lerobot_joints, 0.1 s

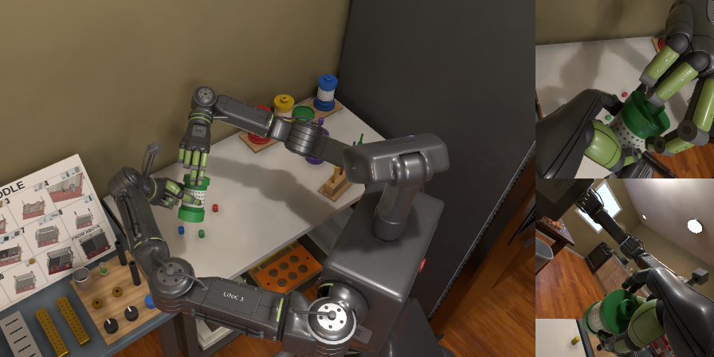R joints 72 17 -45 47 127 -100 -86, 526 -48 1093, -17 60 -78, -43 66 61, 81, tips 15 -1 124, 24 95 126, 6 95 125, -10 40 66, -22 39 60. L joints 90 16 -89 54 129 -79 25, 516 -13 1050, -76 -38 -52, -64 52 56, 51, tips 16 -14 125, 23 -80 125, 6 -80 125, -10 -43 56, -22 -42 51. Torso joints 442. Base. Camera -28 694 2148, 28 -60 -75, -88 -48 5
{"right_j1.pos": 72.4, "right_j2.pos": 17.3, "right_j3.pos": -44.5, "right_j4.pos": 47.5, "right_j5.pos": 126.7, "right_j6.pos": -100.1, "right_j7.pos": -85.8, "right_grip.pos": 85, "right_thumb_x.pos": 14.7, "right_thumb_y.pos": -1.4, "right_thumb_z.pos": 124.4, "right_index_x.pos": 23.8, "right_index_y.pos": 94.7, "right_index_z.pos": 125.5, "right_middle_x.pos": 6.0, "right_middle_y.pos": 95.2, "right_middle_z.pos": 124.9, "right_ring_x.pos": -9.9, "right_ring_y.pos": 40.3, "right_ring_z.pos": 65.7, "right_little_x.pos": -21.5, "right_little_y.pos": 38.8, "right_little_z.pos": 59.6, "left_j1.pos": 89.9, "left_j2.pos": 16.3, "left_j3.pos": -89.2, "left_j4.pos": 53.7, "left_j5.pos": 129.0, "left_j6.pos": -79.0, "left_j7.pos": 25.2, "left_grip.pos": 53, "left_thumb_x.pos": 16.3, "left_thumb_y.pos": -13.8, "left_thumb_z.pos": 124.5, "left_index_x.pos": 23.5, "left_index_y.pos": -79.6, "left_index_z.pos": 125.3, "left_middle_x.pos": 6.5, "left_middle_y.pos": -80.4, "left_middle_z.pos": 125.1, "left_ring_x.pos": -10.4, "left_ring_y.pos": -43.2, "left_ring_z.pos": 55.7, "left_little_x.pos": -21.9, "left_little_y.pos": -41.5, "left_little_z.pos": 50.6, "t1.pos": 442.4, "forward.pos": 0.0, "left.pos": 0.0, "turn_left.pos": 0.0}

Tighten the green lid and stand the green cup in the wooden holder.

{"right_j1.pos": 72.5, "right_j2.pos": 17.1, "right_j3.pos": -44.6, "right_j4.pos": 47.0, "right_j5.pos": 126.6, "right_j6.pos": -100.2, "right_j7.pos": -86.0, "right_grip.pos": 85, "right_thumb_x.pos": 14.8, "right_thumb_y.pos": -1.6, "right_thumb_z.pos": 124.4, "right_index_x.pos": 23.9, "right_index_y.pos": 94.7, "right_index_z.pos": 125.5, "right_middle_x.pos": 6.1, "right_middle_y.pos": 95.0, "right_middle_z.pos": 124.9, "right_ring_x.pos": -10.0, "right_ring_y.pos": 40.3, "right_ring_z.pos": 65.8, "right_little_x.pos": -21.1, "right_little_y.pos": 39.3, "right_little_z.pos": 59.2, "left_j1.pos": 89.9, "left_j2.pos": 16.1, "left_j3.pos": -89.2, "left_j4.pos": 53.4, "left_j5.pos": 128.9, "left_j6.pos": -79.0, "left_j7.pos": 25.2, "left_grip.pos": 38, "left_thumb_x.pos": 22.5, "left_thumb_y.pos": -73.7, "left_thumb_z.pos": 94.6, "left_index_x.pos": 20.8, "left_index_y.pos": -47.6, "left_index_z.pos": 116.3, "left_middle_x.pos": 4.8, "left_middle_y.pos": -48.8, "left_middle_z.pos": 113.3, "left_ring_x.pos": -10.1, "left_ring_y.pos": -42.6, "left_ring_z.pos": 55.8, "left_little_x.pos": -21.4, "left_little_y.pos": -41.5, "left_little_z.pos": 50.6, "t1.pos": 442.4, "forward.pos": 0.0, "left.pos": 0.0, "turn_left.pos": 0.0}
